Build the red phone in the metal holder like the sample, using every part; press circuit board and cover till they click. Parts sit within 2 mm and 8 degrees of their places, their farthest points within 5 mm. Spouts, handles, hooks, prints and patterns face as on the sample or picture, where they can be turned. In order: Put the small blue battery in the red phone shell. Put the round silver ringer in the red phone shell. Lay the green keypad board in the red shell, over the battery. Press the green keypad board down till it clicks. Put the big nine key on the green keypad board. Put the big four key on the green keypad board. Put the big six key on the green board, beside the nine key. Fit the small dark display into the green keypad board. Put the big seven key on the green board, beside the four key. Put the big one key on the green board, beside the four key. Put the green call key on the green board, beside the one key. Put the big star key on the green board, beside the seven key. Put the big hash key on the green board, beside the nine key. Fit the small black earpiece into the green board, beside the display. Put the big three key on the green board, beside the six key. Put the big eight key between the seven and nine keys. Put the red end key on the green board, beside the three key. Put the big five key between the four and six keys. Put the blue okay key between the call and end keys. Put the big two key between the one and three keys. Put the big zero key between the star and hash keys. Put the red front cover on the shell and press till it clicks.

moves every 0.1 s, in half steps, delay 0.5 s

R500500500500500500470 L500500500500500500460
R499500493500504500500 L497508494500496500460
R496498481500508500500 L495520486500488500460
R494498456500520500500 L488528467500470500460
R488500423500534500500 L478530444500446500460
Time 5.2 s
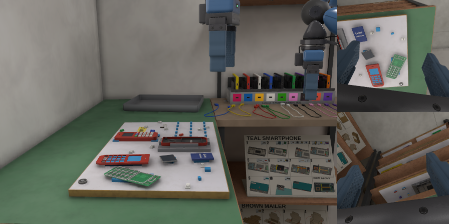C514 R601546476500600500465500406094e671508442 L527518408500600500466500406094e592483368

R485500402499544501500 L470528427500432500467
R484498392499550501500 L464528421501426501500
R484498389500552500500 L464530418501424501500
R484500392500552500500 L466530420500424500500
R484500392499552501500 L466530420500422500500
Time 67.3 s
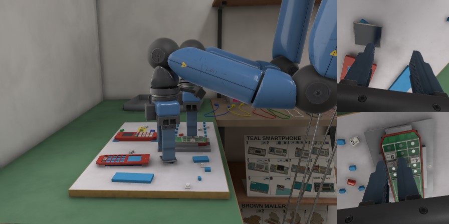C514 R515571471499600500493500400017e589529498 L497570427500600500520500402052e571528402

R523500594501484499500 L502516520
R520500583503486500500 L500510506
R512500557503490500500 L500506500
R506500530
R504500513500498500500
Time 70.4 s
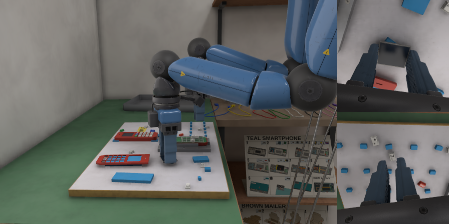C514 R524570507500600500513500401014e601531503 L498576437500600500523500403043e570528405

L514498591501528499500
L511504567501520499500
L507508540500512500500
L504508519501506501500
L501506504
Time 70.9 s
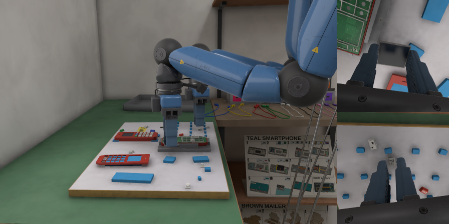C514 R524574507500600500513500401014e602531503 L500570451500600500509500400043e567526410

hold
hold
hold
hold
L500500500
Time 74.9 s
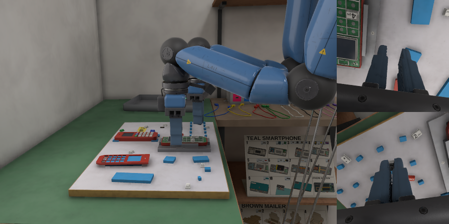C514 R522569493500600501461500408007e599531502 L503569444500600501492501400020e572528406

R493500440499572501500 L505514418
R493500446499566501500 L503518445499502499500
R496502460500548500500 L501516472
R496504479500528500500 L500512492499500501500
R500506492
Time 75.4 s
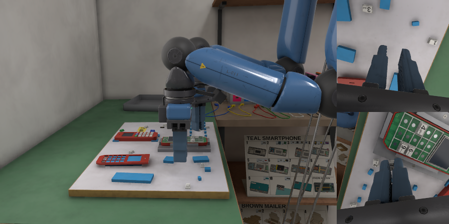C514 R520569475500600501410501456007e593530500 L505570415500600501490500400020e581530398

R501504499
R501502501
L500500500
R500500500
hold
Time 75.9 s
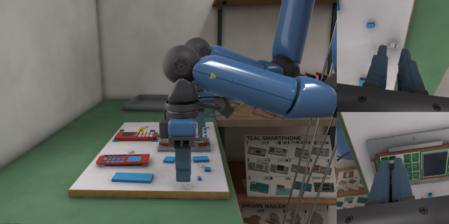C514 R518570463500600501400500506007e588529496 L506574401500600500489500401020e584530396

R500500500
R500504500500502500500 L500504500500502500500
R500506500 L500510500500504500500
R500506500500502500500 L500512500500504500500
L500514500
L501512501500502500500
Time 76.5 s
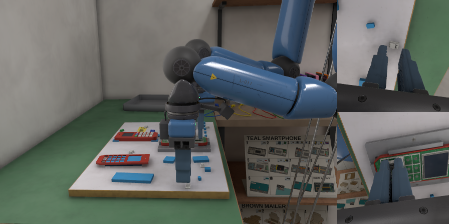C514 R518571462500600501400500507007e589529496 L506574401500600500490500401020e584530396

R500500500 L503510500
hold
hold
hold
R501498501
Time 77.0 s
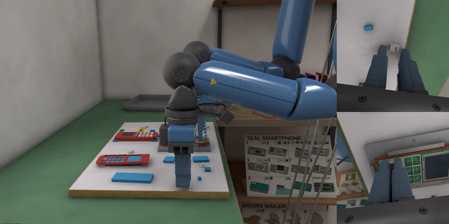C514 R518572462500600501400500508007e589529496 L506577402500600500487500401020e585530396

hold
hold
R500502500
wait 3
R500500500500500500505 L500500500500500500489
hold
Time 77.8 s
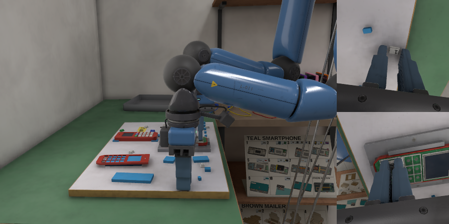C514 R518572463500600501400500508007e589529496 L506578402500600500487500401020e585530396

hold
hold
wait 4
R500494500 L500492500
R499490501500498500508 L500482503
R487488510500494500500 L499472517
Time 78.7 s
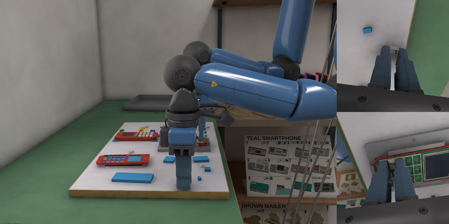C514 R518572463500600501400500508012e589529496 L506578402500600500487500401012e585530396

R474488522500486500500 L502466534
R451492538499474499500 L504470562500498500500
R430496552500464500500 L504478586
R420500561500460500500 L504488598501498499500
R417500564500458500500 L507498601501496499500
R416498565500458500500 L508500602
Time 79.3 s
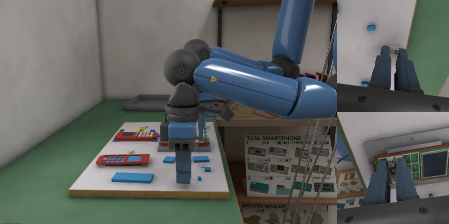C514 R517570463500600500400500506020e588529496 L506574403500600500487500401012e585530396

R417498564501458501500 L507500601501498499500
R417498564501458501500 L507500601501496499500
R416500562501456501500 L507500601
R415500564501456501500 L506500596501498501500
R417498564500458500500 L504500586501498501500
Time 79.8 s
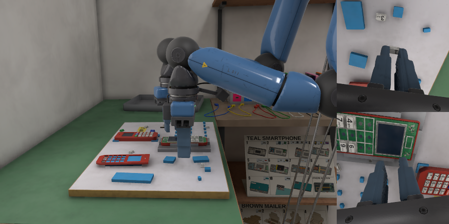C514 R498570478500600500404500473020e574526496 L508569426500600499489499401012e581530399

R419500563499458501500 L504502560
R420504558500460503500 L502506531
R438512545501468501500 L500506511
R457516530501478501500 L500504503
R478516515501488501500 L501502499
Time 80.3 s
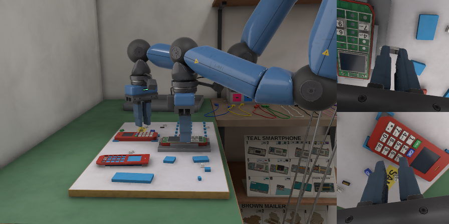C514 R475570496500600500423500437020e554517500 L510570454500600499491499400012e573528408

R494512503 L501500499
hold
hold
hold
hold
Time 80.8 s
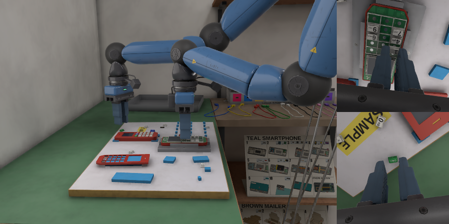C514 R456572510501600500447500415020e535501506 L510571463500600500492500400012e571527413

R500506500500502500500 L500504500500498500500
R501510501500504500500 L500508500
R501512501500506500500 L500510500
R500512500 L500508500
R500512500500502500500 L501504499
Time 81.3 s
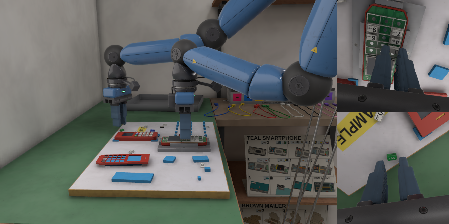C514 R456574511500600500449500414020e534500506 L510571462500600500492500400012e571527412

R500510500
hold
hold
R500500500 L500500500
hold
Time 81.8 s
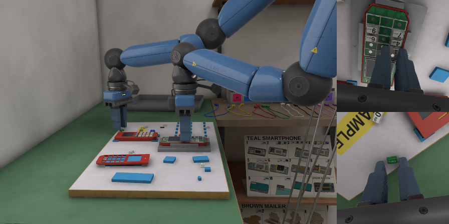C514 R456577511500600500446500416020e533499506 L510572462500600500493500400012e571527412

hold
R500498500500500500489 L500500500500500500510
L500500500500500500505
hold
R500500500
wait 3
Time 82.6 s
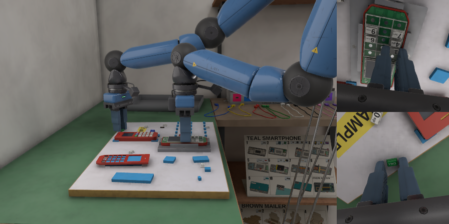C514 R456578511500600500446500416020e533498506 L510573462500600500493500400012e571527412

hold
L500494500
R500498500 L499488499500500500503
R500490500 L490484493500502500500
R504480496 L478482485500508500500
R517470484500496500500 L454488469500518500500
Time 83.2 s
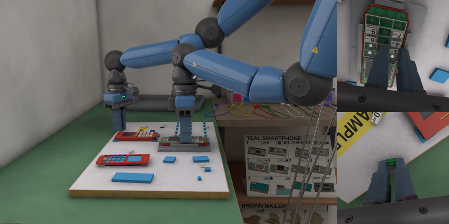C514 R456578511500600500446500416012e533498506 L510573462500600500493500400017e571527412

R536464469500490500500 L431496453500524500500
R555472448500484500500 L418500442500528500500
R573484431499480499500 L413498439500532500500
R583492425499478499500 L413498439500532500500
R584498423499476499500 L414500441499530501500
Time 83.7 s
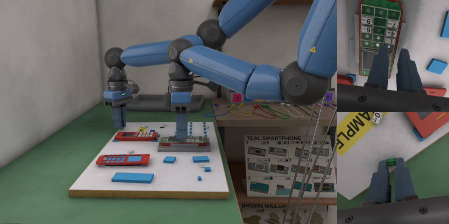C514 R456575510500600500446500416012e534500506 L506570460500600500488500401019e570526412

R582502423501476499500 L417500444499530501500
R582502423501478499500 L425498450500528503500
R584502423499478499500 L449498466501518501500
R583500425499476499500 L474498481500510500500
R582500426499476499500 L490498493
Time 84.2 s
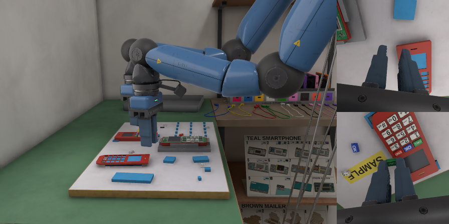C514 R474569494499600500461500408012e552515500 L483570444501600500461501408020e557522412

R576500432499480499500
R555504451500486500500
R532506470500490500500
R513506485
R503506494
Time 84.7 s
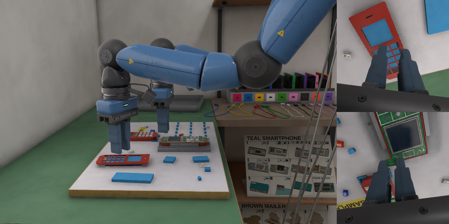C514 R496569473500600500483500402012e571525494 L468569434501600500444501417020e544516410

R500504500
hold
hold
hold
R500502500
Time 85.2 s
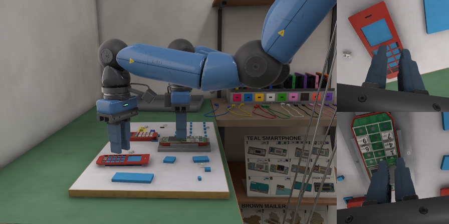C514 R507571463500600500492500400012e580527493 L468569434500600500444500417020e544516410

R500508500
R500510500
R501508499
R501504499
hold
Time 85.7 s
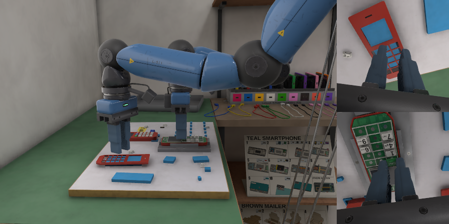C514 R507571463500600500492500400012e580527493 L468569434500600500445500417020e544516410

R500500500
hold
R500500500500500500510
R500500500500500500505
hold
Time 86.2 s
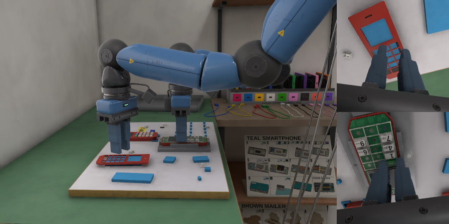C514 R507573463500600500492500400012e580527493 L468569434500600500445500417020e544516410

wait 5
R500494500
R501488501500498500503
R503484506500492500500
R508482514500482500500
R516488532500460500500
R523498547500442500500
R528500556500432500500
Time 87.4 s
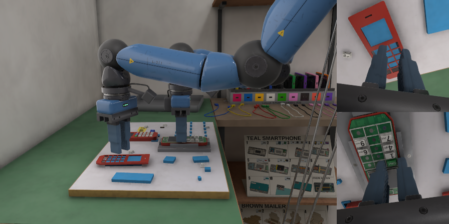C514 R507573463500600500492500400017e580527493 L468569434500600500445500417020e544516410

R529500557500428500500
R529500557500426500500
R529500557501424499500
R528500559503424500500
R528500559501426501500
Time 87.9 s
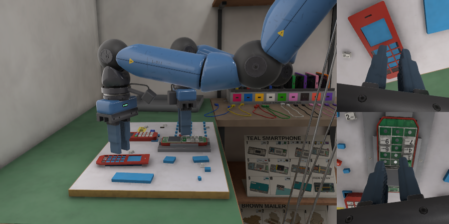C514 R510569469500600500522500402020e584529496 L468570434500600500445500417020e544516410

R531500559500426500500
R531500559501424499500
R529500557501424499500
R529500557500426500500
R529502557501426501500
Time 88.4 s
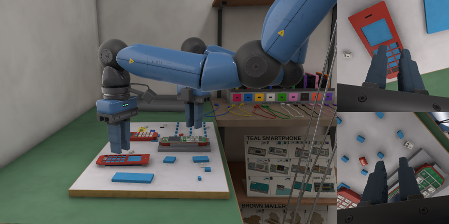C514 R518569486500600500580500440020e594530501 L468569434500600500445500417020e544516410

R527506555501430501500
R521514543501444499500
R515520530501462499500
R507516516501480501500
R501510504
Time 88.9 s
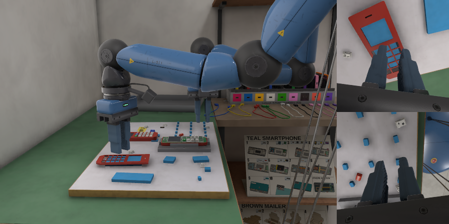C514 R527570502500600499600500508020e604531503 L468569434500600500445500417020e544516410

R500506500500498500500
R501502499
hold
hold
R500500500500508500500
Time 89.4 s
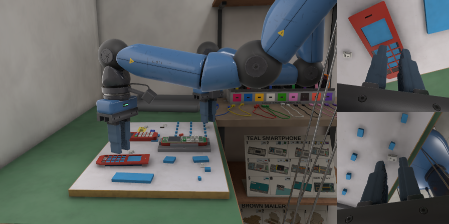C514 R532573512500600500586500551020e610530502 L468569434500600500445500417020e544516410

R499500501500518500500
R497500506500534500500
R497500508500546500500
R498498507500538500500
R500498503500522500500
R499500501500510500500
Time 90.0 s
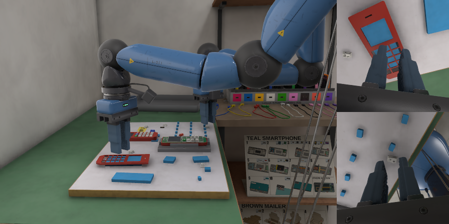C514 R532574512500600500587500549020e610530502 L468569434500600500445500417020e544516410

R500500500
hold
hold
R500504500
R500510500
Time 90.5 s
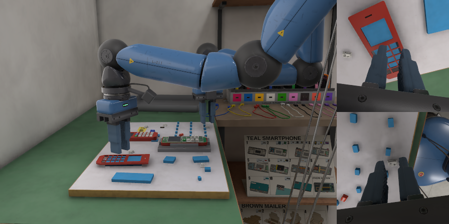C514 R531574514500600500598500520020e609530502 L468569434500600500445500417020e544516410

R500512500
R500512500
R500512500
R500510500
hold
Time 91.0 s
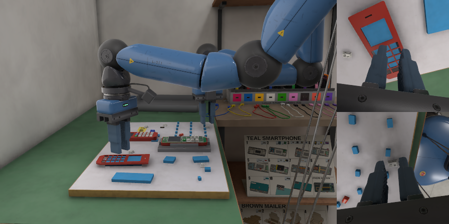C514 R531575514500600500598500519020e609530502 L468569434500600500445500417020e544516410

hold
hold
R500500500500500500489
hold
hold
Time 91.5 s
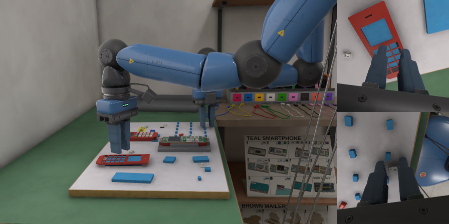C514 R531578514500600500598500519020e609530501 L468569434500600500445500417020e544516410

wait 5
R501492501
R501480499500502500500
R499470493501508499500
R498464483501516499500
R493470463500538500500
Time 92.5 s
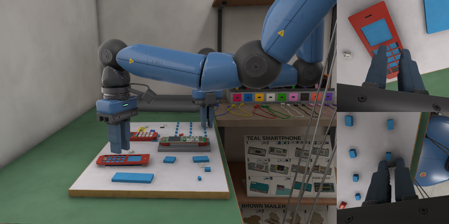C514 R531578514500600500598500519012e609530501 L468569434500600500445500417020e544516410

R489480442500558500500
R487490430500568500500
R487498427499574501500
R488500426497576500500
R487500425497576500500
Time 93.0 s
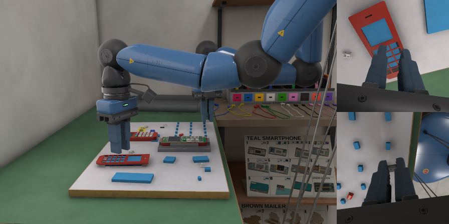C514 R531571511500600500600500508012e608530502 L468569434500600500445500417020e544516410

R485500426500576500500
R485500426500576500500
R487500425497576500500
R485500426497574500500
R488500429499572501500
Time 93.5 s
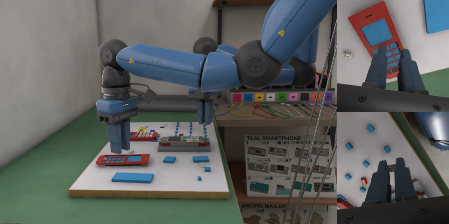C514 R527569491500600500583500444012e604531503 L468569434500600500445500417020e544516410

R489500436500568500500
R492502453499550499500
R495504472497528500500
R498506489499512501500
R500506497
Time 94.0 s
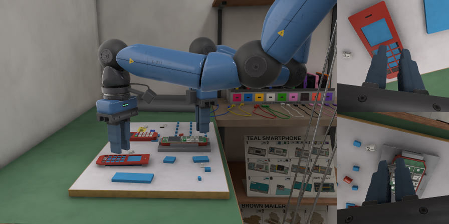C514 R523570471500600500525500403012e595530500 L468569434500600500445500417020e544516410

hold
R501500501500500500500
hold
hold
R500504500
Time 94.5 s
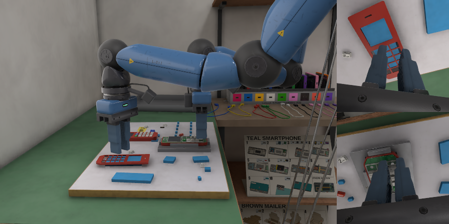C514 R521571461500600500493500400012e591530497 L468569434500600500445500417020e544516410

R500506500
R500504500
R500502500
hold
hold
R500500500500502500510
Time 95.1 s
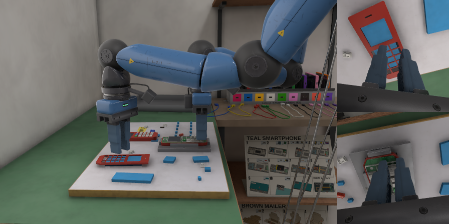C514 R521572461500600500493500400012e591530497 L468569434500600500445500417020e544516410

R500500500500502500505
R500500500500500500500
hold
hold
hold
hold
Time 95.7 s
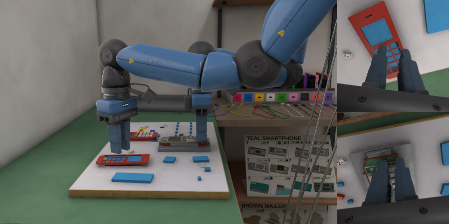C514 R521572462500600500492500400012e591530497 L468569434500600500445500417020e544516410

hold
R500494500 L501500507
R500488503500498500505 L501500518
R494486514500488500500 L503500541
R485488528500476500500 L508500564
R471494554500456500500 L508502578
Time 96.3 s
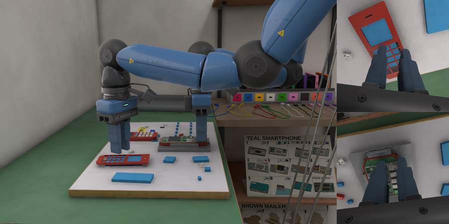C514 R521572462500600500492500400017e591530497 L468569434500600500445500417020e544516410

R459498577500436500500 L508508578
R452500586500426500500 L505516558
R451500588500424500500 L503518535
R451500588501424501500 L501514516
R451500588501424501500 L498508504
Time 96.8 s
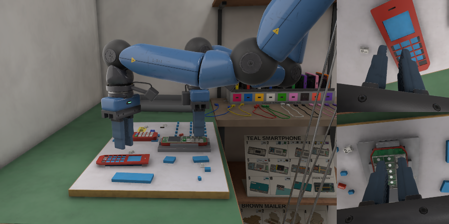C514 R519569466500600500507500400021e590530497 L469570445500600500445500417020e544515414

R451500588503424500500
R452498589501424501500
R454498585501426501500
R458500578501434501500
R470500553501454501500
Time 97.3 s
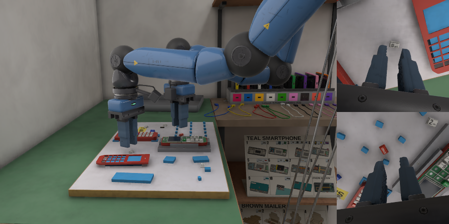C514 R505570490500600499570499428022e584529500 L470574456500600500445500417020e542512420

R485498528501474501500 L501500499
R495498510
hold
hold
R500500500500500500500
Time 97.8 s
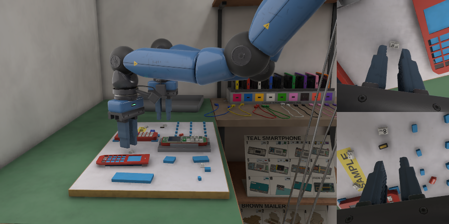C514 R493570513500600499599500487022e572525505 L470574456500600500445500417020e542512420

hold
L500504500500498500500
L500510500500494500500
L500512500500492500500
L500512500500494500500
L501510499500496500500
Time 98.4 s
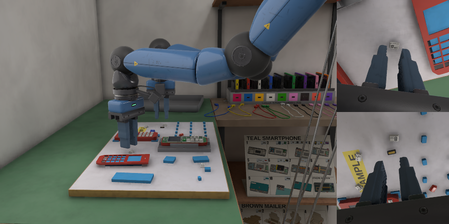C514 R492569515500600500600500494022e570525506 L470574456500600500445500417020e542512420

L500508500
L500506500
hold
hold
L501500499500500500489
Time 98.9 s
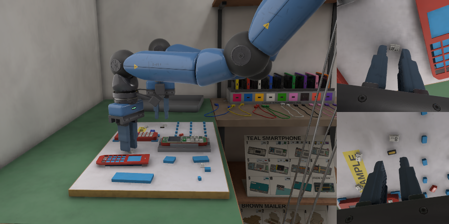C514 R492569515500600500600500494022e570525506 L470577456500600500448500414020e541511421

hold
hold
L500498500
hold
hold
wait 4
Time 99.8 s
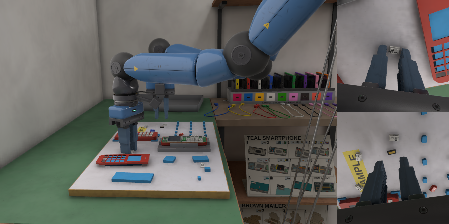C514 R492570515500600500600500494022e570525506 L470578456500600500449500414020e541511420

R500510500 L500492500
R500520500 L503482500500502500500
R500524500 L510472502500512500500
R501522499 L518464505500526500500
R503512500 L531470509500546500500
L544480511500564500500
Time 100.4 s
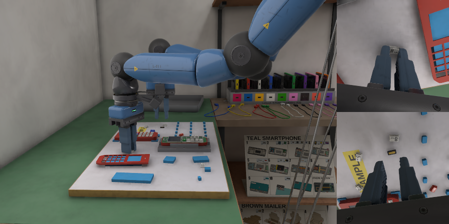C514 R492570515500600500600500494022e570525506 L470578456500600500449500414012e541511420

L549490511500570500500
L551496513500572500500
L551500513500572500500
L551502513499572499500
L551500513499574499500
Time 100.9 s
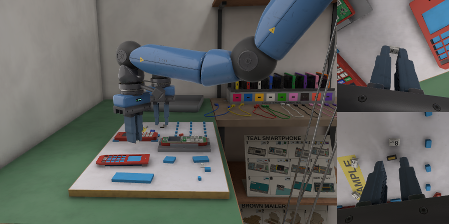C514 R492575515500600500600500494022e571525506 L476570458500600500428500431012e545514420

L551500513500574500500
L551500513500572500500
L551500513500572500500
L551500513500574500500
L551500513500574500500
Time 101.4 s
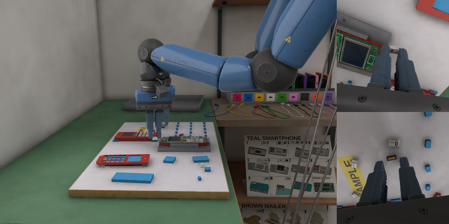C514 R492575515500600500600500494022e571525506 L490569461500600500400500494012e555520418

L551500513500572500500
L551500513500572500500
L551500513499574499500
L551500513499572499500
L548500513501568499500
